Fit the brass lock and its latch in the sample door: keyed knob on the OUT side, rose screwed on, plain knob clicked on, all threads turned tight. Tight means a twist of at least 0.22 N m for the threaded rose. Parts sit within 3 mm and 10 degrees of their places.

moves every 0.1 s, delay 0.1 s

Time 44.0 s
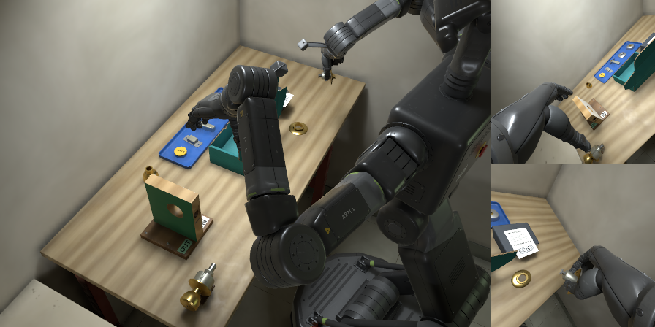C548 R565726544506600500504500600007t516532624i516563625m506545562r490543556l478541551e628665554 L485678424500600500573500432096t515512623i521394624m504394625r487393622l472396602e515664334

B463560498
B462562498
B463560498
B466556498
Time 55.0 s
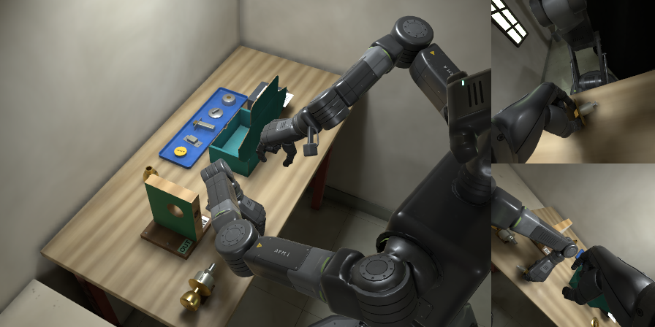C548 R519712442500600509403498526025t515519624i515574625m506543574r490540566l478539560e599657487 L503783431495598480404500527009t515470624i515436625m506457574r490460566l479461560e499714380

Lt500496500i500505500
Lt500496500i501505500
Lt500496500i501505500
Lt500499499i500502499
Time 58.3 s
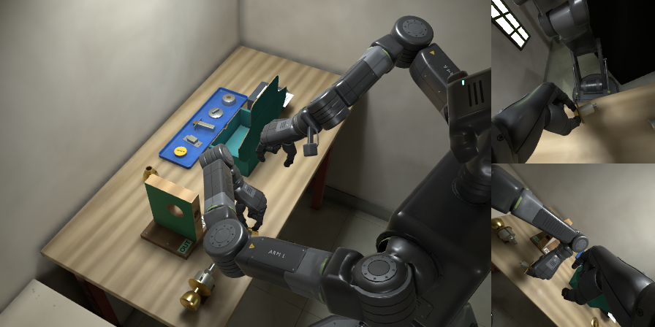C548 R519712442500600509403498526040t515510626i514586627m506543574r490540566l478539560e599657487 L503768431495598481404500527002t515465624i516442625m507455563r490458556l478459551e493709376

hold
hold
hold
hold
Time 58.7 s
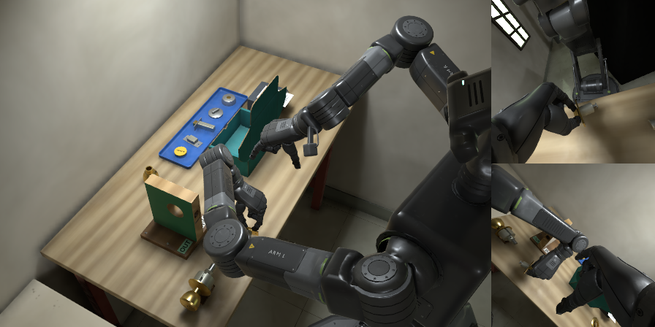C548 R519712442500600509403498526071t515488623i515605624m506543574r490540566l478539560e599657487 L503768431495598480404500527002t515465624i516442625m507455563r490458556l478459551e493709376

hold
R507501503500502500500t501506501i500494501 L502497499499497501500
R514503508499504500500t501511502i500487502 L503496498498493502500
R524506517499507500500t500514500i499483496 L504494497496488503500
R532510524499510501500t500513496i500486492 L506493496494483503500
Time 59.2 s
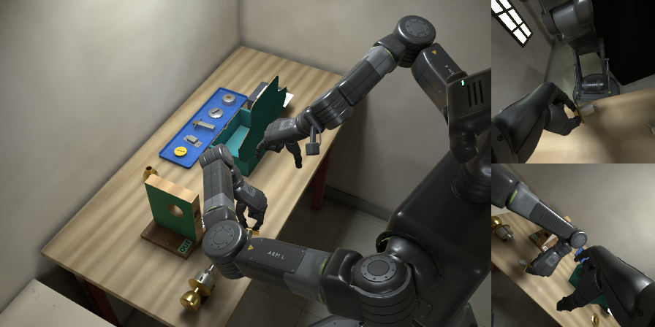C548 R523713445500600508405498531054t515498625i515592625m506543574r490540566l478539560e603658490 L504767430494597477402499519002t515465624i516442625m507455563r490458556l478459551e492709375

R538515534499514501500t499511491i500488485 L508492495492477504500
R540519542499517501500t500512484i501489486 L508493494490472504500
R538522548499518501500t500509486i500496492 L509493494489471504500
R533524550499518501500t501505492i501497497 L508492494489470503500
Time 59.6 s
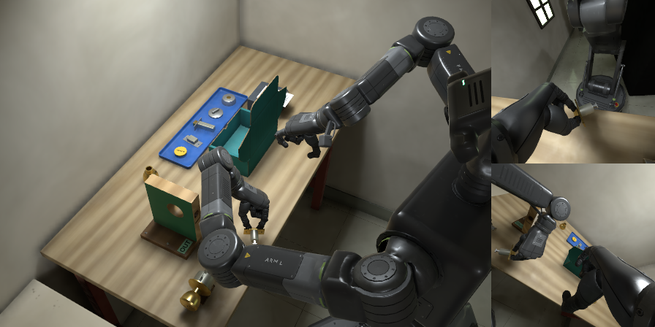C548 R538720461500600506413497550031t516514610i516577608m506543574r490540566l478539560e620663496 L507764428499593464401494485002t515465624i516442625m507455563r490458556l478459551e490710369

R528526552499517501500t500504496i500498499 L509491495489470503500e491499482
R524527554499517500500t500508499i501492497m500500499r500500499l501501499 L508490495489470502500
R520528554499516500500t500501499i500499500m500500501r500501500l501500500 L508490495489471501500
R517529556499515500500t501500500r500500501e528515502 L508490495488470500500
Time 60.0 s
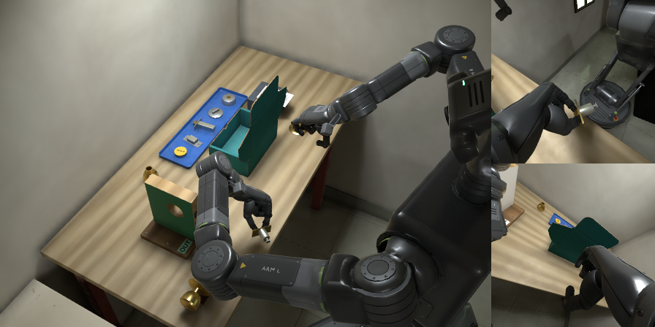C548 R548731482500600504427498568023t516520607i517572606m507543574r490540565l479539559e636671498 L511761426513587453415486449002t515465624i516442625m507455563r490458556l478459551e487710362

R513531556499514501500t500498500m500500501r500500501e521512500 L508490496488470499500
R510530556500514501500i500501500 L508490497488470499500
R508531556500514501500 L507490497488470498500
R505531555500513501500 L506490497488470498500
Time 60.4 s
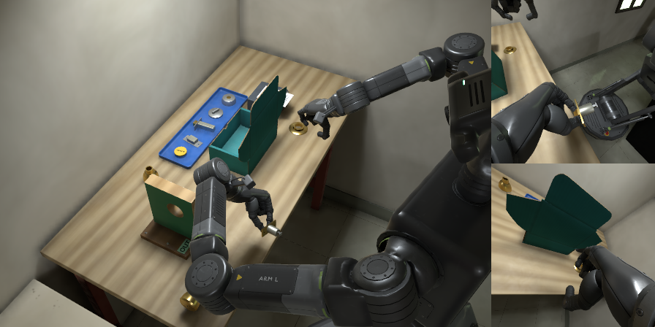C548 R552744504500600502441498581026t516518607i516575608m506543575r490540566l479539560e642676498 L515757424534579449441476423002t515465624i516442625m507455563r490458556l478459551e484710355

R503533556499513501500 L505491498488470497500
R500533556499513500500 L505492499488470496500
R498534555500512500500 L504493499488471495500e496498480
R496534553500511500500 L503493499489471495500e495496479
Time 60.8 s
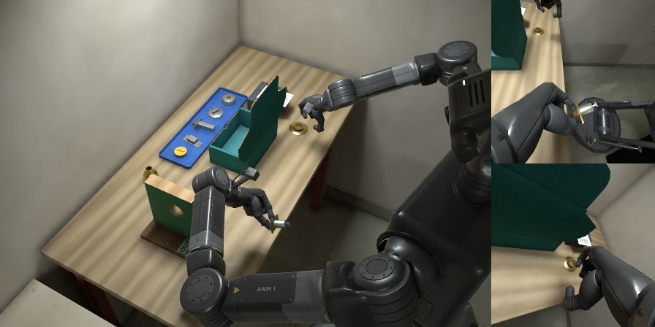C548 R553757526500600501456500590026t516518607i516575608m506543575r490540566l479539560e638682498 L517753424557569455474464411002t515465624i516442625m507455563r490458556l478459551e483710347

R495535550500510501500 L501494499489471494500
R494535547500510501500 L501494499489470493500
R493532539500508501500 L500496499489471493500
R493528531500505500500 L499496499489471492500
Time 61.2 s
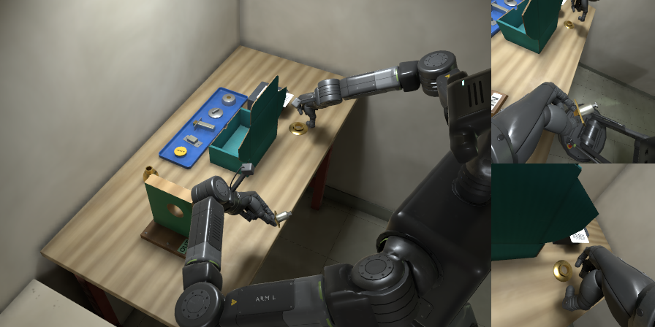C548 R551772545500600499468501595026t516518607i516575608m506543575r490540566l479539560e627690497 L518751425577558473506451413002t515465624i516442625m507455563r490458556l478459551e481709338

R494520520 L497498499489471492500
R496513511501501500500 L495498499490470491500
L495500499490471490500
R499501500 L494500499491471489500
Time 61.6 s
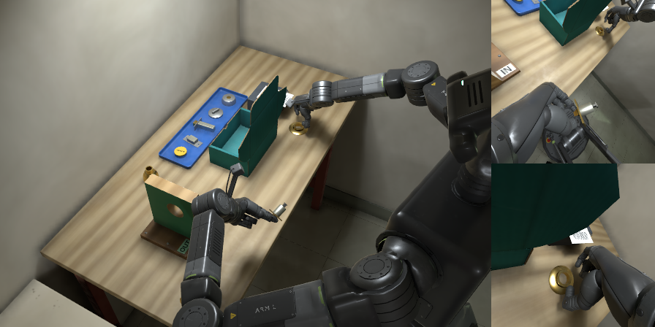C548 R550778551501600500470501596026t516518607i516575608m506543575r490540566l479539560e620695495 L517751426589545499531437428002t515465624i516442625m507455563r490458556l478459551e482709329

L492501499491472489500e501495481
L490502498491471489500
L489503498492472488500
L488504497492472488500
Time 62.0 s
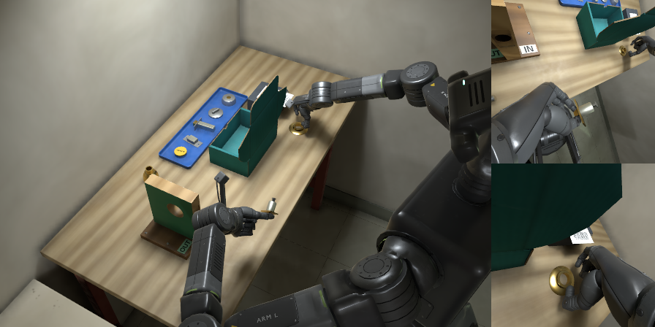C548 R550778552500600500470500596026t516518607i516575608m506543575r490540566l479539560e620694495 L513751427590533529544424451002t515465624i516442625m507455563r490458556l478459551e482707322

L486504496493472487500
L485504496494472487500
L484504495494472486500
L482504495495472485500
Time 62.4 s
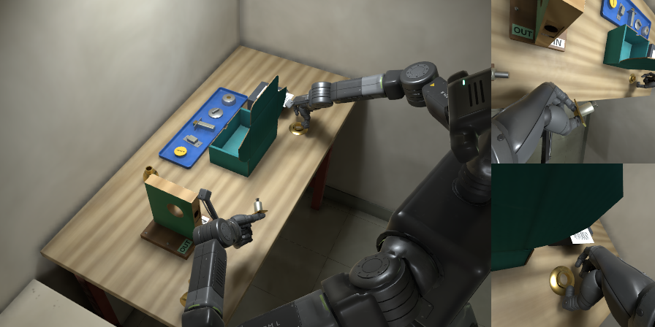C548 R549778551500600500470500596026t516518607i516575608m506543575r490540566l479539560e620695495 L507753427578522558543413475002t515465624i516442625m507455563r490458556l478459551e484707315

L480504494495472484500
L479504494496472484500
L478502493497472484500
L478502493498473484500e502494487
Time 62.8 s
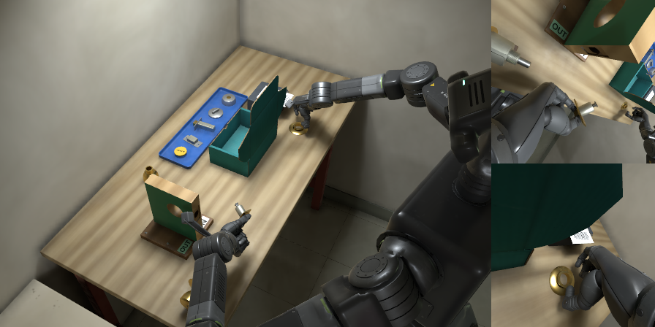C548 R549778551500600500470500596026t516518607i516575608m506543575r490540566l479539560e620695495 L498754426554512583528404495002t515465624i516442625m507455563r490458556l478459551e485706308

L476501493499474483500
L474500494499475483500
L474499496499478485500
L476499498500482488500
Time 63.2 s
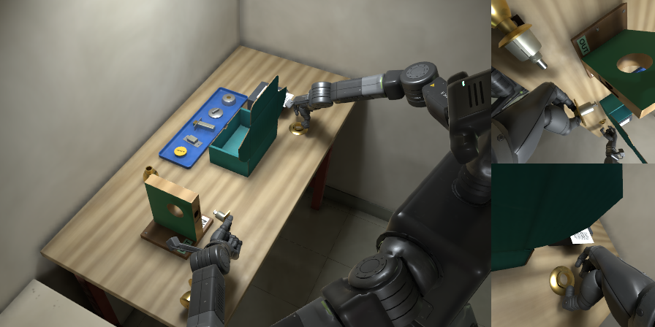C548 R549778551500600500470500596026t516518607i516575608m506543575r490540566l479539560e620695495 L487754425526504597507400503002t515465624i516442625m507455563r490458556l478459551e486704305

L481500500500488492500
L486500501500493495500
L493499501500497498500
hold
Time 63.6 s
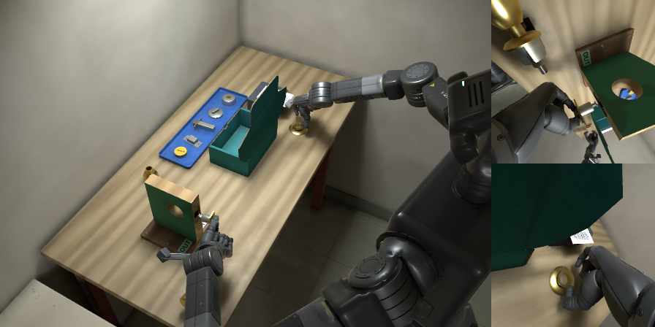C548 R549778551500600500470500596026t516518607i516575608m506543575r490540566l479539560e620695495 L480755425514503599498400503002t515465624i516442625m507455563r490458556l478459551e486704305

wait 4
R500499499
hold
hold
hold
L500499500500501500500
L499499500501502501500
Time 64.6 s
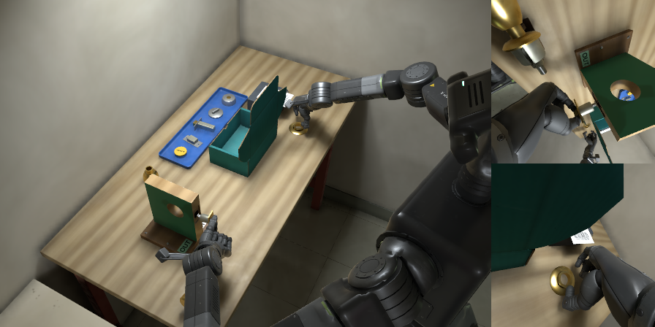C548 R549778551500600500470500596026t516518607i516575608m506543575r490540566l479539560e620695495 L480754425514503599498400503002t515465624i516442625m507455563r490458556l478459551e486704305

L496500501501504501500
L495500501501505502500
L492499503500505502500
L490499504500504501500
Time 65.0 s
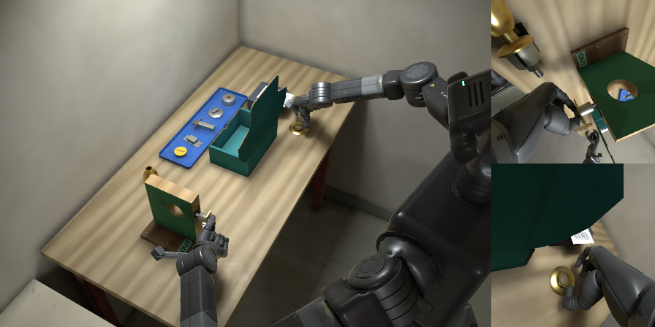C548 R549778551500600500470500596026t516518607i516575608m506543575r490540566l479539560e620695495 L478755426520502598501400502002t515465624i516442625m507455563r490458556l478459551e486706306

L487498506
L486499507
L487499507
L489499506
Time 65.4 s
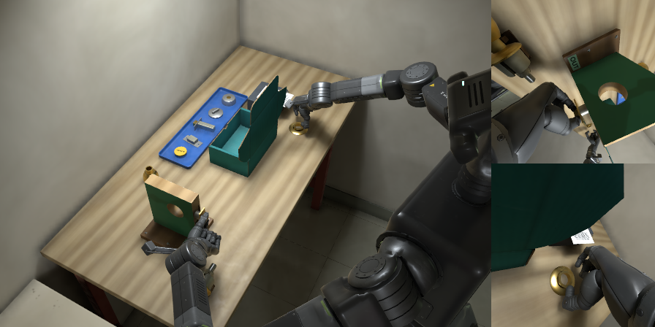C548 R549778551500600500470500596026t516518607i516575608m506543575r490540566l479539560e620695495 L472755428522502598501400502002t515465624i516442625m507455563r490458556l478459551e485708310

L491498505
L492498504500500501500
L494499503
R501498499 L497499502
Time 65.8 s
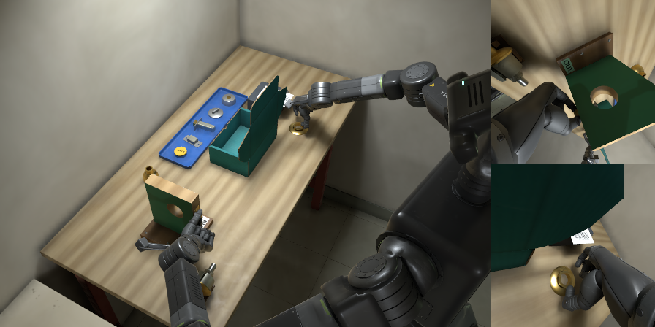C548 R549778551500600500470500596026t516518607i516575608m506543575r490540566l479539560e620695495 L469755430522502597501400502002t515465624i516442625m507455563r490458556l478459551e485708312

hold
hold
hold
hold
R500505500
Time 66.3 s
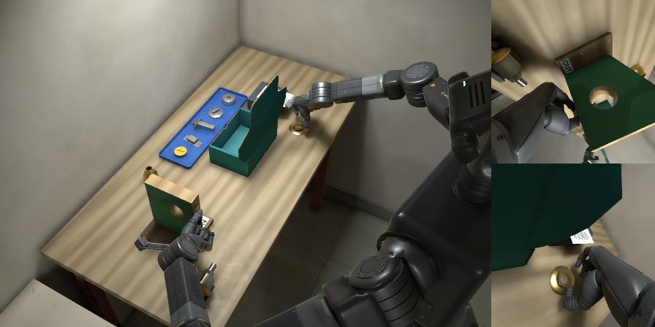C548 R549778551500600500470500596026t516518607i516575608m506543575r490540566l479539560e620695495 L469755430523502597501400502002t514465624i516442625m507455563r490458556l478459551e485709313

R500511500
R500517499
R500519499
R501516499
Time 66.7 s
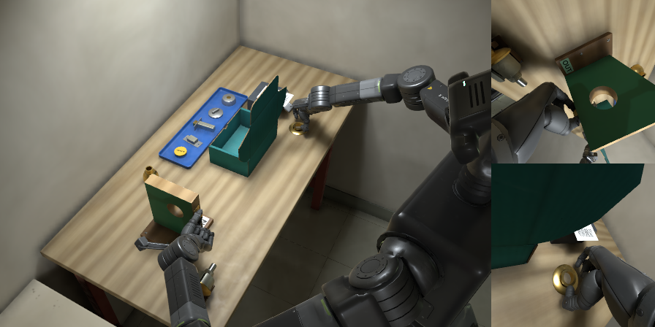C548 R549784551500600500470500596026t516518607i516575608m506543575r490540566l479539560e618698494 L469755430522502597501400502002t514465624i516442625m507455563r490458556l478459551e485709313

R501511500
R500505500 Lt504485495
R500501500
hold
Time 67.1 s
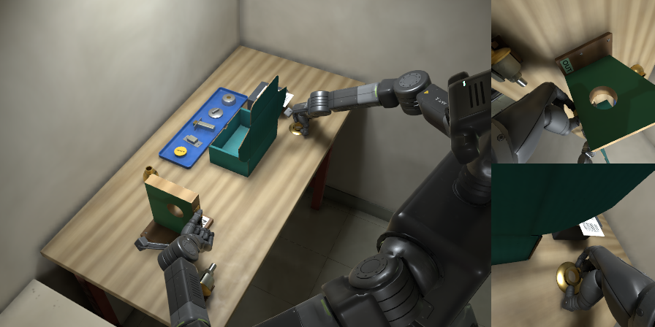C548 R549787551500600500470500596026t516518607i516575607m506543575r490540566l479539560e616700493 L469755430523502597501400502002t515465624i516442625m507455563r490458556l478459551e485709313

Rt501500500
hold
Rt501505500i500495501
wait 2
Rt500498500i500499500
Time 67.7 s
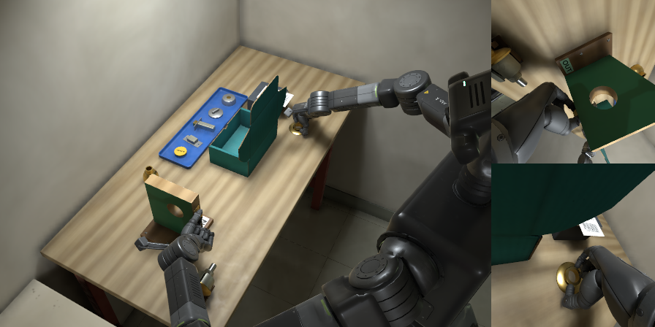C548 R549787551500600500470500596022t516520607i517572608m506543575r490540566l479539560e617700493 L469755430522502597501400502002t515465624i516442625m507455563r490458556l478459551e485709313

Rt500501499i501497499m500500499r500500499l500500499
Rt500504498i501495498m500500497r500500497l500500497
Rl501500497
Rt500505499i500495499m500500497r500500497
Rm500500497r500500497l501501497
Rm500500497
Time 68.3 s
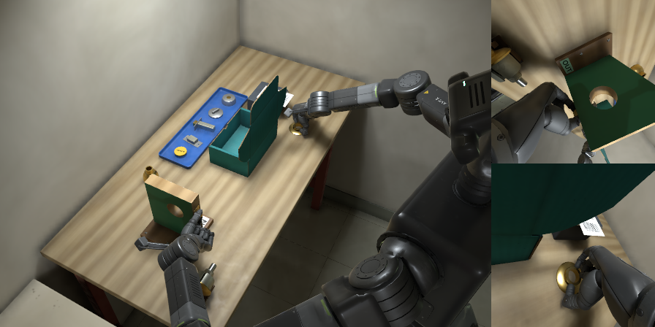C548 R549787551500600500470500596021t516521606i517571607m507543571r490540563l479539557e616700493 L469755430523502597501400502002t515465624i516442625m507455563r490458556l478459551e485709313

Rm500500497r500500497
R500498500t501504499m500500497r500500497l500500498
R500494500
R500490500m500500497r500501497l500500498
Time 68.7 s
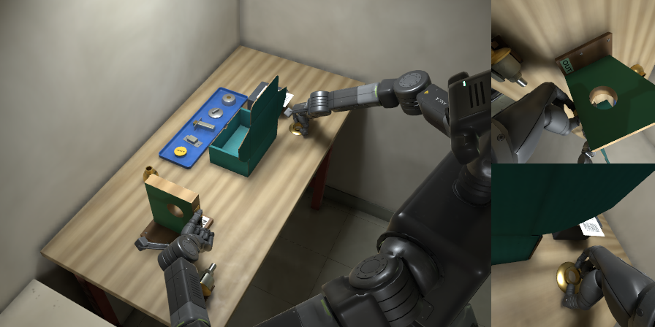C548 R549787551500600500470500596021t517521607i517571607m507543567r490540560l479540554e617700493 L469755430523502597501400502002t515465624i516442625m507455563r490458556l478459551e485709313

R501484500
R501478499
R501468499m500501498r500501499l500501499
R502456498
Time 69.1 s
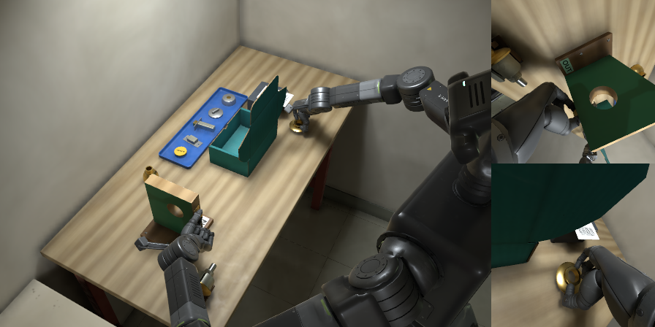C548 R549780551500600500470500596021t517521607i517571608m507543565r490541557l479540552e620695495 L469755430523502597501400502002t515465624i516442625m507455563r490458556l478459551e485709313

R504446496
R507439493m500501499r499501499l500501499
R510435491e526465506
R511433489e528466503
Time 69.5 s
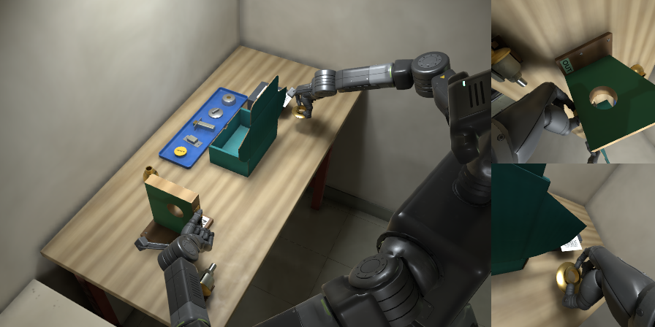C548 R551759549500600500470500596022t517521607i517571608m507545563r490542556l478541551e629683498 L469755430523502597501400502002t515465624i516442625m507455563r490458556l478459551e485709313

R512432488e527468501 Lt505485495
R512432488e524472500
R512432488e521474498
R512431488e518474497
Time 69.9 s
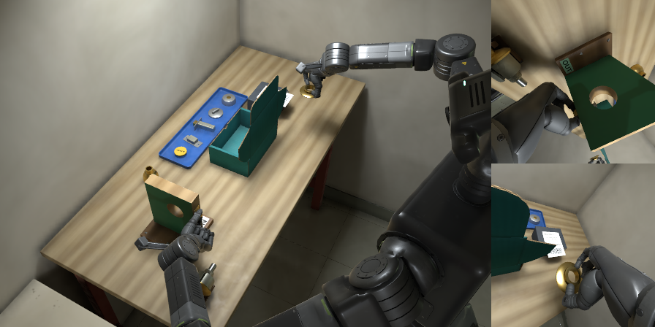C548 R556733545500600500470500596022t517521607i517571608m507545563r490542556l478541551e639672498 L469755430523502597501400502002t515465624i516442625m507455563r490458556l478459551e485708313

R512432488e516476496
R513433488e514476495
R512434489
R510441489
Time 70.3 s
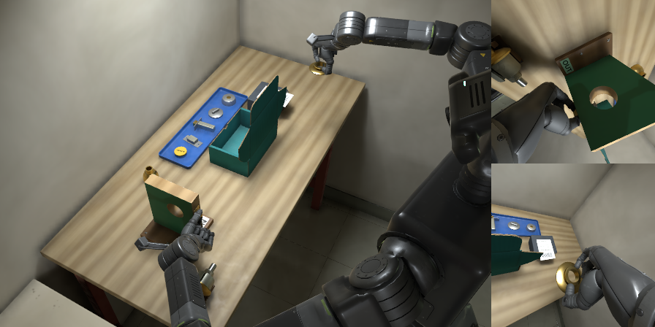C548 R561707540500600500470500596022t517521607i517571608m507545563r490542556l478541551e645662496 L469755430523502597501400502002t515465624i516442625m507455563r490458556l478459551e485709313

R508452491
R506467494
R503481497
R501493499
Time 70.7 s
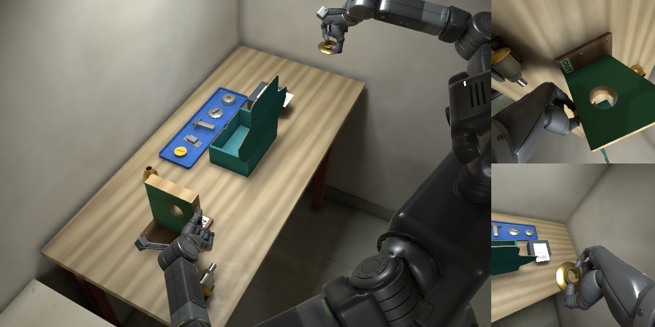C548 R564690537500600500470500596022t517521607i517571608m507545563r490542556l478541551e647658495 L469755430522502597501400502002t515465624i516442625m507455563r490458556l478459551e485709313

R500497500
hold
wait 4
R499500499
hold
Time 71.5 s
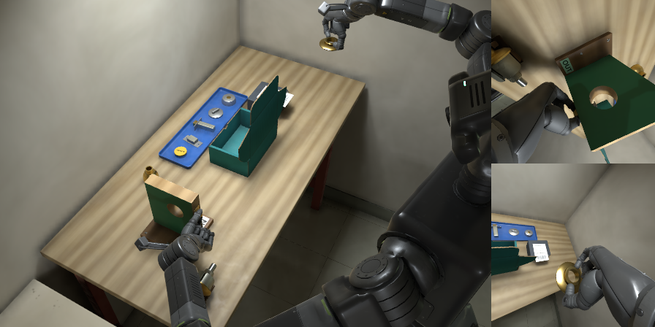C548 R564689537500600500470500596022t517521607i517571608m507545563r490542556l478541551e646658495 L469755430522502597501400502002t515465624i516442625m507455563r490458556l478459551e485709313

hold
hold
L497499500t503489497i502512496
Lt501496499i500504499
L499498495t500501500i500499500
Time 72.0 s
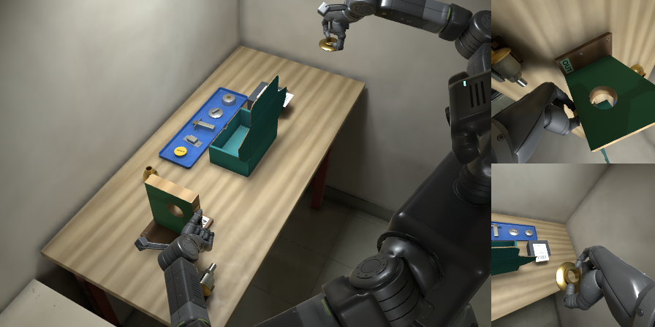C548 R564690537500600500470500595022t517521607i517571608m507545563r490542556l478541551e646658495 L469755430522502597501400502002t515466624i516441625m507455563r490458556l478459551e485709313

L502498489t500501500i500499500
L506499479t501502500i500499500
L509499473t500502500i500498500
L508498475t500506500i499494500m500500502r500501502l500501501
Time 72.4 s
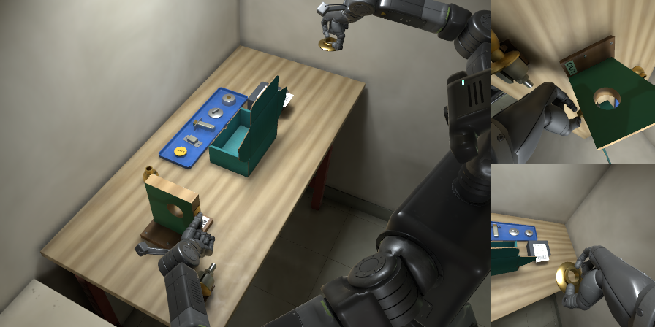C548 R563690538500600500470500595022t517521607i517571608m507545563r490542556l478541551e646658495 L470755424522502598501400502005t515468624i516439626m507455563r490458556l478459551e486706306

L507498481t500510500i500490500m500503504r500503503l500501504
L504499490i500491500m500501507r500502506l500501503
Lm500500504r500501504l501501506
R500499500 Lm500500506r500500503l501501504
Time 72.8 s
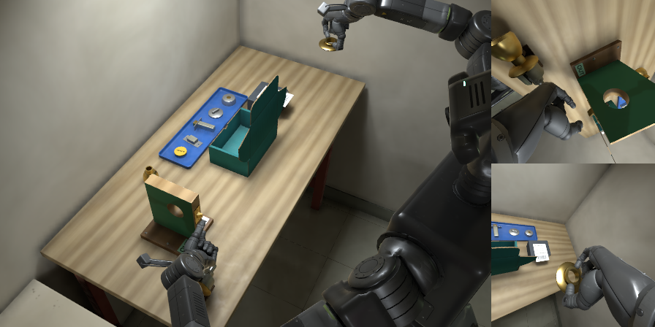C548 R563690537500600500470500596022t517521607i517571608m507545563r490542556l478541551e646658495 L472754419522502598501400502019t515477624i515429626m507457569r490460561l478460555e487705302

Lm499500505r500500502l501501504
Lr500500502l500500502
Lt500501501i500498501m500499503
Lt500508502i501490502m500499512
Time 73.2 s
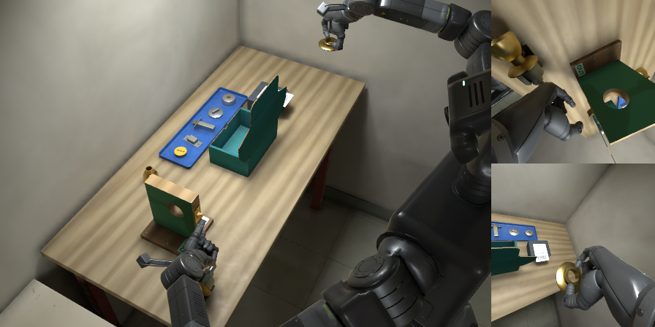C548 R563690537500600500470500596022t517521607i517571608m507545563r490542556l478541551e646658495 L472754419522502598501400502021t515478624i516428626m506457574r490460564l478461559e487705302

Lt500520502i502480501m499488533r500500501
Lt500529499i506472498m498459547
Lt500527497i506476497m500445539r500500502
Li506486497m501452518
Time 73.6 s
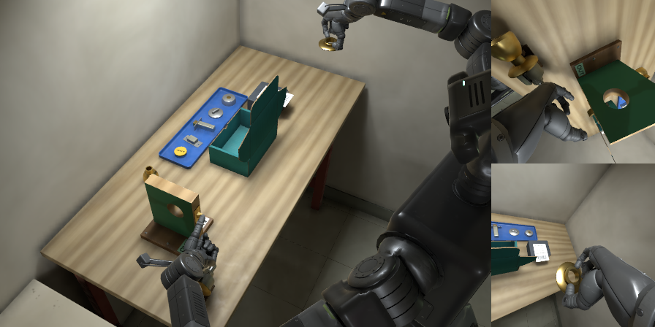C548 R563690537500600500470500595022t517521607i517571608m507545563r490542556l478541551e646658495 L472754419522502598501400502079t515505625i521399626m505422623r490460565l478461559e487705302

Lm502471502
Lm501488499
hold
L500496497500500499500t500495501i500509501m500508500
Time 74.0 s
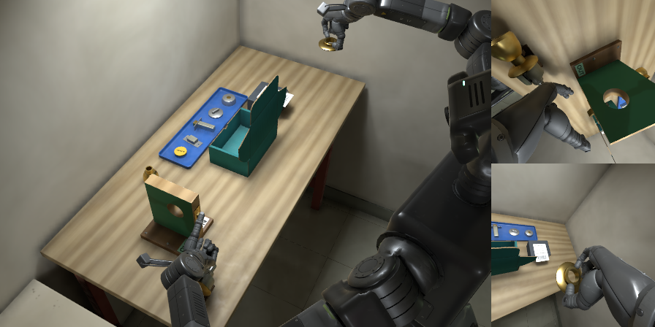C548 R563690537500600500470500595022t517521607i517571608m507545563r490542556l478541551e646658495 L472754419522502598501400502096t515512623i524395624m506394625r490460566l478461559e487705302

L499490493499500498500t500489501m500512500
L498480486498500495500t500491501i500508501m500511500
L496470477496501491500t500494500i500505500m500505500
L493464467493501486500t500495501i500504501m500502500
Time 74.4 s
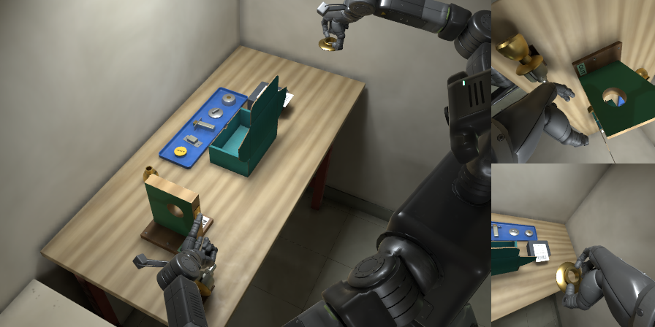C548 R563690537500600500470500595022t517521607i517571608m507545563r490542556l478541551e646658495 L471748415522504597495400505082t515502624i524405625m506406625r490460566l478461559e488700299

L490462457490501482500t500482501i500510501m500508500r500499498l501500498
L489468451488500478500t500499500i500501500m500501500r500499500l501500500
L488478446487500476500i500498499m500499500r500500501
L488494445486499475500m500496500
